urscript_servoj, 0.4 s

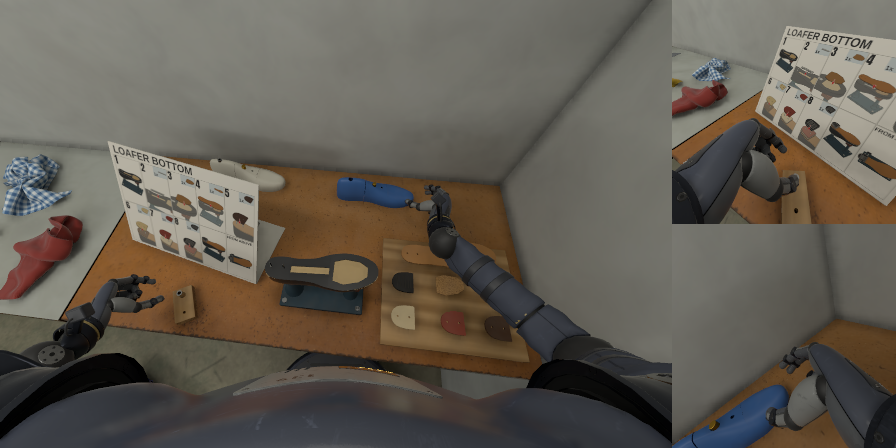R joints 12 32 -40 85 146 38 -30, 606 -240 89, 71 47 -53, 55 -83 0, 60, tips 15 9 124, 24 85 126, 7 85 125, -10 40 66, -21 39 60. L joints -42 16 37 110 71 -39 8, 307 436 108, 41 -50 -77, -77 -64 0, 22, tips 15 -21 124, 15 -73 126, 7 -43 74, -10 -40 66, -21 -39 60. Torso joints 810. Base. Camera 117 1 745, 51 1 -86, 1 -100 0
servoj([0.2085, 0.5622, -0.6989, 1.4821, 2.5503, 0.6627, -0.5155]) # right
rq_move(94) # right
set_thumb([0.015, 0.009, 0.124]) # right
set_index([0.024, 0.085, 0.126]) # right
set_middle([0.007, 0.085, 0.125]) # right
set_ring([-0.010, 0.040, 0.066]) # right
set_little([-0.021, 0.039, 0.060]) # right
servoj([-0.7350, 0.2876, 0.6398, 1.9260, 1.2307, -0.6770, 0.1384]) # left
rq_move(196) # left
set_thumb([0.015, -0.021, 0.124]) # left
set_index([0.015, -0.073, 0.126]) # left
set_middle([0.007, -0.043, 0.074]) # left
set_ring([-0.010, -0.040, 0.066]) # left
set_little([-0.021, -0.039, 0.060]) # left
set_torso([0.810])
set_base([0.000, 0.000, 0.0000])

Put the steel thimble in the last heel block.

set_index([0.024, 0.084, 0.126]) # right
servoj([-0.7015, 0.2638, 0.5823, 1.8456, 1.2448, -0.6220, 0.0547]) # left
rq_move(195) # left
set_thumb([0.015, -0.021, 0.125]) # left
set_index([0.015, -0.072, 0.126]) # left
set_middle([0.006, -0.043, 0.073]) # left
set_ring([-0.010, -0.040, 0.067]) # left
set_little([-0.021, -0.038, 0.060]) # left
set_base([0.000, 0.000, 0.0002])
